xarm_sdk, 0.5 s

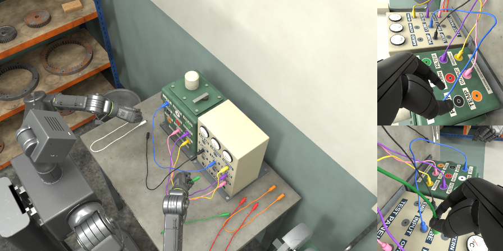R 459 -170 201, 76 -6 -64, 8 100 0, 0, tips 13 34 104, 14 49 105, 5 38 54, -8 35 47, -18 35 43. L 459 208 222, 68 22 -69, -31 95 0, 9, tips 12 -24 104, 13 -55 105, 5 -36 62, -8 -34 56, -18 -33 50. Base. Camera 74 -689 1464, 35 47 -81, 80 -60 -1
right.set_servo_cartesian([458.5, -170.0, 200.8, 179.9, 50.1, 175.5])
right.set_gripper_position(0)
right.move_thumb(13.4, 33.7, 103.8)
right.move_index(13.8, 49.5, 104.7)
right.move_middle(5.5, 37.8, 53.6)
right.move_ring(-8.3, 35.3, 47.5)
right.move_little(-18.4, 35.1, 43.1)
left.set_servo_cartesian([459.4, 207.8, 221.8, -180.0, 46.0, -162.1])
left.set_gripper_position(99)
left.move_thumb(12.3, -23.6, 104.3)
left.move_index(12.8, -55.2, 105.5)
left.move_middle(5.5, -36.0, 62.1)
left.move_ring(-8.0, -33.8, 55.6)
left.move_little(-18.1, -32.8, 50.2)
base.move(0.0, 0.0, 0.0)

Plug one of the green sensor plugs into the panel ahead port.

right.set_servo_cartesian([467.5, -36.0, 222.6, 180.2, 50.9, 180.0])
right.set_gripper_position(6)
right.move_thumb(13.8, 39.6, 101.9)
right.move_index(14.3, 43.6, 102.5)
right.move_middle(5.5, 37.8, 53.5)
right.move_ring(-8.4, 34.7, 47.9)
right.move_little(-18.2, 35.3, 42.9)
left.set_servo_cartesian([459.6, 208.5, 221.8, -179.9, 46.0, -162.1])
left.move_thumb(12.3, -23.5, 104.3)
left.move_index(12.5, -55.1, 105.5)
left.move_middle(5.4, -36.1, 62.3)
left.move_little(-18.0, -32.9, 50.3)
